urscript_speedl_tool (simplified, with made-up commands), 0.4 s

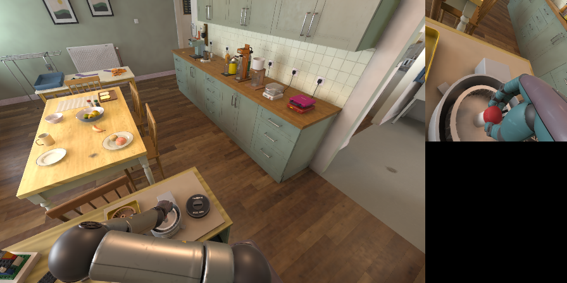R -258 882 426, -1 100 0, -7 0 100, 21, tips 14 27 124, 23 62 125, 7 63 124, -10 43 56, -22 42 51. Base. Camera 1766, 0 65 76, 100 0 0

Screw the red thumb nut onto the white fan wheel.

speedl(in_tool([0.000, 0.000, 0.000, 0.00, 0.01, 1.98]), a=5)
rq_move(239)
set_thumb([0.004, 0.001, 0.002])
set_index([0.000, 0.000, 0.000])
set_middle([0.000, 0.002, 0.003])
set_ring([0.000, 0.000, 0.000])
set_little([0.000, 0.000, 0.000])
set_base([0.000, 0.000, 0.000])
